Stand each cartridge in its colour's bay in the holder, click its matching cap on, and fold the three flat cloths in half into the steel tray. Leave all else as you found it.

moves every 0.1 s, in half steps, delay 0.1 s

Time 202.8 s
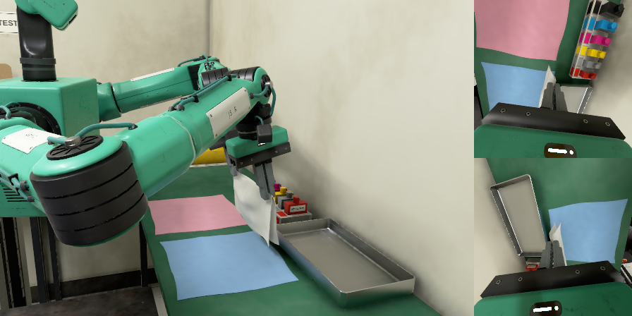C514 R520564434525597508409526467003e459533352 L506567477524597509591474533003e475511564

R576498477504500488500e504502503 L578498478504502488500
R577498484502500488500 L579498484504500488500
R578496490502500488500 L580498490502500488500e503502464
R578498494504500486500 L580498494502500486500e503504466
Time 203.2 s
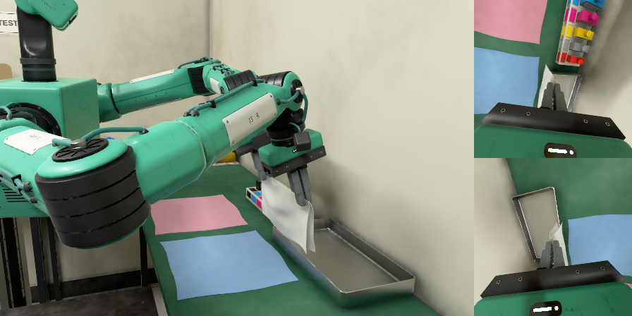C514 R537564429532594511411533468003e461533354 L523567473531594512589467531003e476512555

R578498496504500486500 L581496496504500486500e501506464
R578498496504500488500 L580498494504500488500e500508460
R580498496504500488500 L580498496504500488500
R577498498504500486500 L580498496502502486500
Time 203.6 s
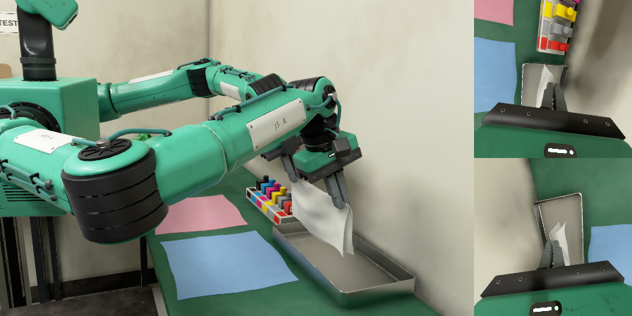C514 R555565428539591514414541469003e466534359 L541567471538591515586459530003e477514546

R571498497502500488500 L575498497502502488500
R565496498502500488500 L567498498503500490500
R553496498503502490500 L557496499503500490500
R540498500503502492500 L543498498501500492500
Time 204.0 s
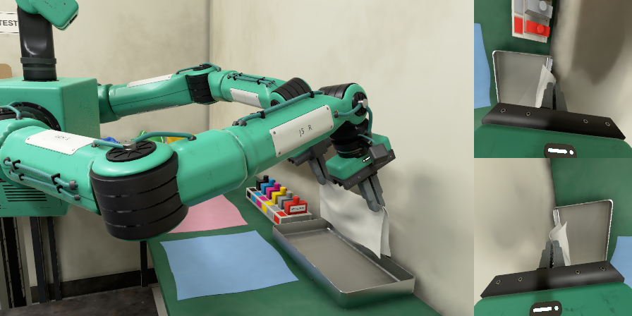C514 R570565426545588516417548470003e471536364 L556568470544588517583453529003e477517537

R526496502 L528498502501500494500
R516496502501500496500 L516498502
L506496503
L500496502500500498500
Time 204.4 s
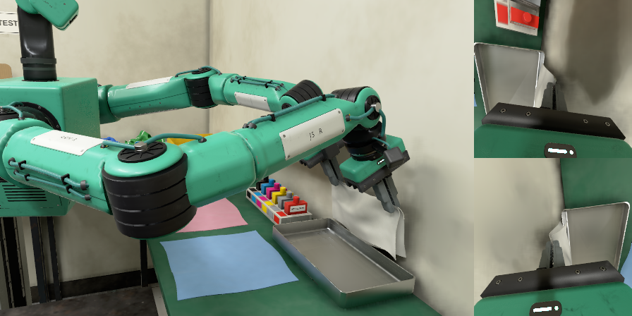C514 R574565426548586516419550471003e472536366 L561568470546587517582451529003e476519534

hold
hold
hold
R497496504
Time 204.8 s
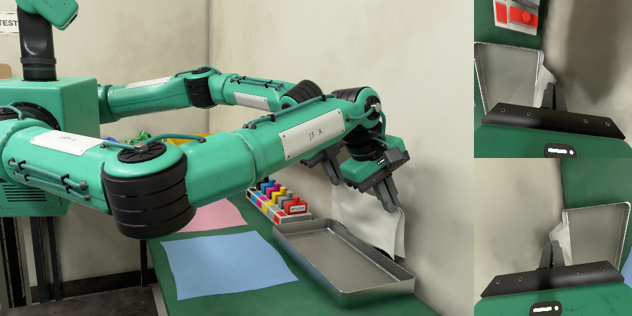C514 R574565426548586516419550471003e472536365 L561568470547587517582450529003e476519534

R497496506 L495498505
R497496506 L495498507
hold
hold
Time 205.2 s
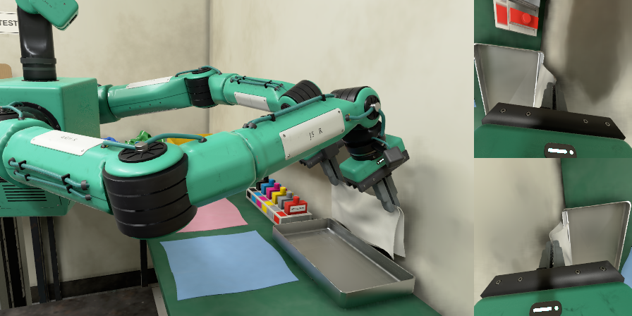C514 R574565427548586516419550471003e472536366 L560568470547587517582450529003e476519535

hold
hold
hold
R496502501 L496502501
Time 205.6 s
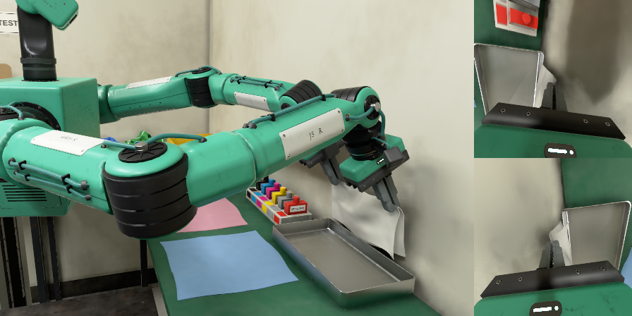C514 R574565427548586516419550471003e472536366 L560568470547587517582450529003e476519535

R496510499 L492508501
R494520497 L490516500
R492526497 L488522500e499508504
R492528497 L490526500e500510502
